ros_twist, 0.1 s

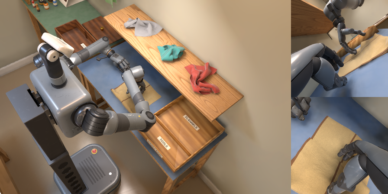R 497 57 892, -50 7 -86, 87 3 -50, 80, tips 16 -2 124, 28 95 125, 6 95 125, -17 95 121. L 552 239 885, 14 -61 -78, -18 76 -63, 26, tips 17 -26 123, 25 -68 125, 6 -68 124, -14 -68 121. Base. Camera -111 -728 2259, 39 42 -82, 78 -62 5

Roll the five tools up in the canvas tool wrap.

right_twist: {linear: {x: 0.006, y: -0.003, z: -0.026}, angular: {x: 0.00, y: 0.00, z: 0.00}}
right_gripper: {position: 0.080}
right_thumb: {thumb_x: 0.000, thumb_y: 0.000, thumb_z: 0.000}
right_index: {index_x: 0.000, index_y: 0.000, index_z: 0.000}
right_middle: {middle_x: 0.000, middle_y: 0.000, middle_z: 0.000}
right_ring: {ring_x: 0.000, ring_y: 0.000, ring_z: 0.000}
left_twist: {linear: {x: 0.000, y: 0.000, z: 0.000}, angular: {x: 0.00, y: 0.00, z: 0.00}}
left_gripper: {position: 0.026}
left_thumb: {thumb_x: 0.000, thumb_y: 0.000, thumb_z: 0.000}
left_index: {index_x: 0.000, index_y: 0.000, index_z: 0.000}
left_middle: {middle_x: 0.000, middle_y: 0.000, middle_z: 0.000}
left_ring: {ring_x: 0.000, ring_y: 0.000, ring_z: 0.000}
cmd_vel: {linear: {x: 0.000, y: 0.000}, angular: {z: 0.00}}
